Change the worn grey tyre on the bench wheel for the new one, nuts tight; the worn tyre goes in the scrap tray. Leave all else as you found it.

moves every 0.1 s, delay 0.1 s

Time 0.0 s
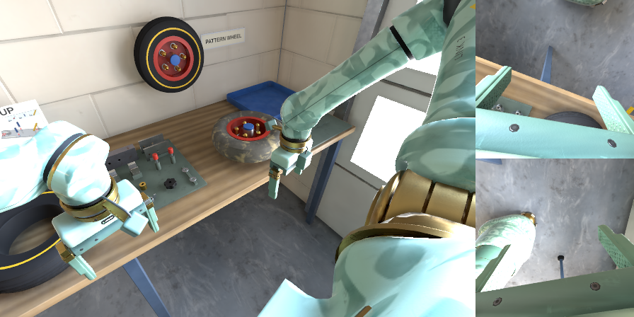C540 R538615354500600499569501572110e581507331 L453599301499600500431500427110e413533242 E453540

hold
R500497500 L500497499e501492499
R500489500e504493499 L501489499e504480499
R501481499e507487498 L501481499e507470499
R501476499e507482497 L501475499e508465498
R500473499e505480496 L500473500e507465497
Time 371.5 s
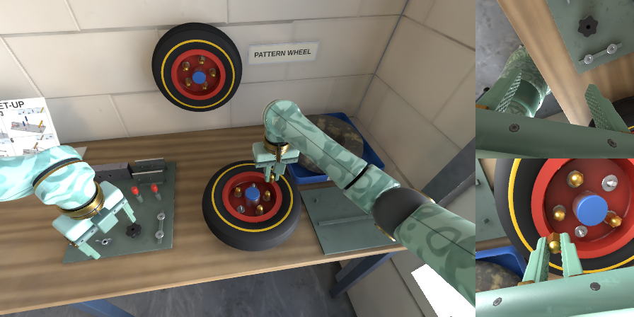C547 R522633352500600499406500467017e568586299 L436623305500600500552500585087e381539266 E491547

R484518505501468501500
R497518501500478501500
R501511500500489501500
R501504499
R501501499500500500500
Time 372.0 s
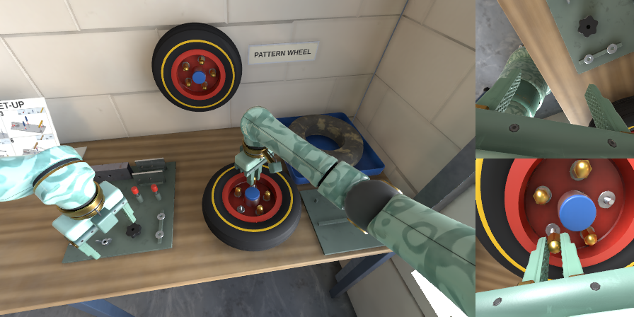C547 R516640354500600500429500429017e563586299 L435623305500600500552500585087e381539266 E491547

hold
hold
Re506494505
R500499500e511487510
Re511484511
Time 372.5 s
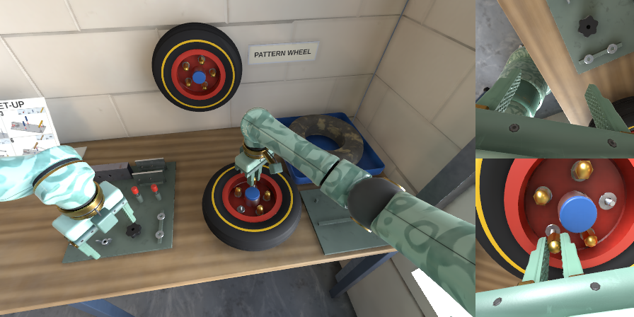C547 R516640354500600500429500430017e566583301 L436623304500600500552500585087e381539266 E491547

Re510483511
Re509482510
Re507482510
hold
Re502494503
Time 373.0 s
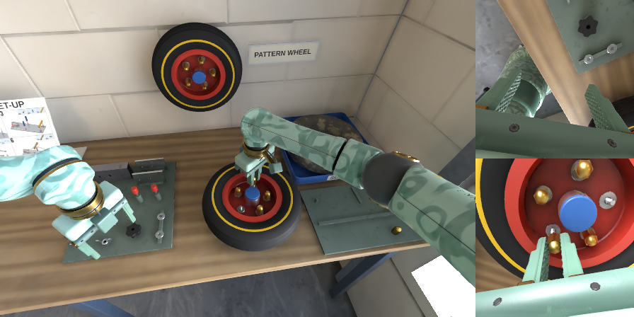C547 R516640354500600500429500430017e569575306 L436623304500600500552500586087e381539266 E491547

hold
hold
hold
R501500500
R502501501
R502502501
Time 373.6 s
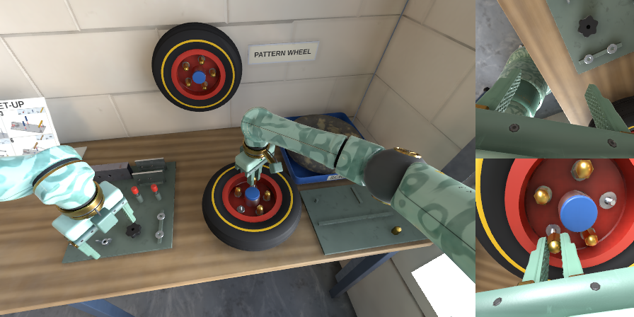C547 R516640354500600500429500430017e570574306 L436623305500600500552500585087e381539266 E491547

R501502500
R500502499
hold
R500501500
R500501500
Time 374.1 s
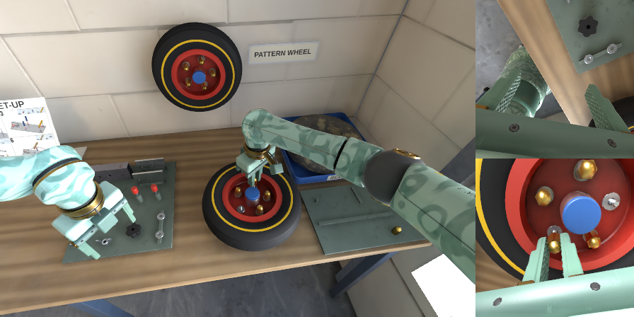C547 R517642354500600500429500430017e570575306 L436623305500600500552500585087e381539266 E491547

hold
R500501499
R500502499
R500503500
R500504500
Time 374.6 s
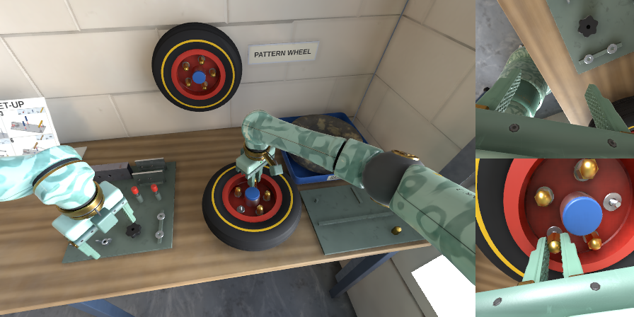C547 R516643354500600500429500430017e569575306 L436623305500600500552500585087e381539266 E491547

R500504500
R500503499
R500503499
R500503500
R500502500
